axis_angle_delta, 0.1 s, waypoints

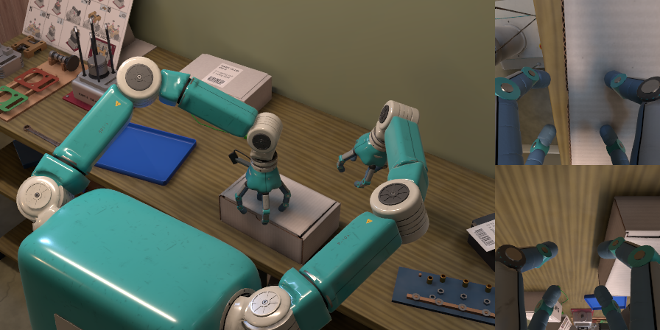R 623 -150 148, 5 42 -90, -65 70 29, 56, tips 0 -34 123, 35 0 123, 0 35 123, -35 0 123. L 429 -10 105, -6 -1 -100, 76 65 -5, 71, tips 0 43 123, 43 0 123, 0 -42 123, -44 0 123. Base. Camera -624 -695 1296, 63 43 -64, 56 -83 -1

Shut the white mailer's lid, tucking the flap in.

right position: -0.3 -1.1 0.7; rotation: -0.35 0.54 0.76 0.3; gripper: 5.6; thumb: 0.0 0.0 0.0; index: 0.1 0.0 0.0; middle: 0.0 0.0 0.0; ring: 0.0 0.0 0.0
left position: -0.2 0.0 -0.8; rotation: 0.07 0.99 0.10 1.6; gripper: 7.1; thumb: 0.0 0.0 0.0; index: 0.0 0.0 0.0; middle: 0.0 0.0 0.0; ring: 0.1 0.0 0.0
base: 0.0 0.0 0.0
